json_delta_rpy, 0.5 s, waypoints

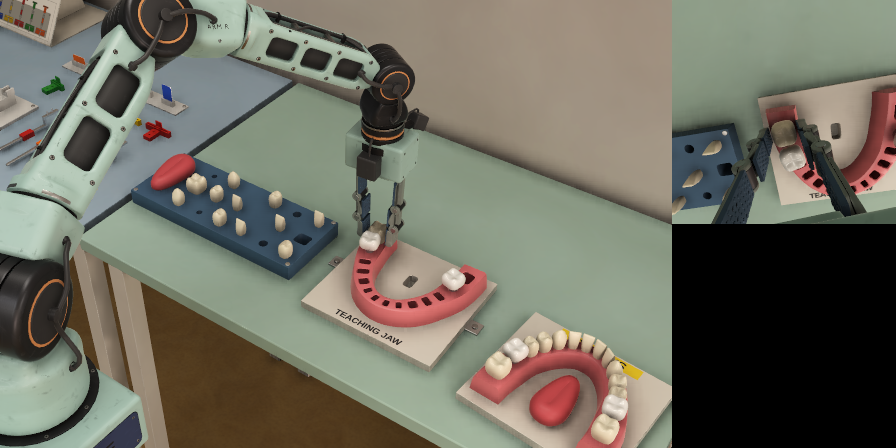R 628 -84 68, 0 0 -100, 10 -99 0, 37. Base. Camera -326 -671 1002, 63 44 -64, 58 -81 1

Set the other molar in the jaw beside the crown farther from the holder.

{"arm": {"position": {"x": -2.8, "y": 14.2, "z": 33.8}, "rotation": {"roll": -0.2, "pitch": 0.3, "yaw": 0.3}}, "base": {"forward": 0.2, "left": -0.2, "turn_left": 0.0}}
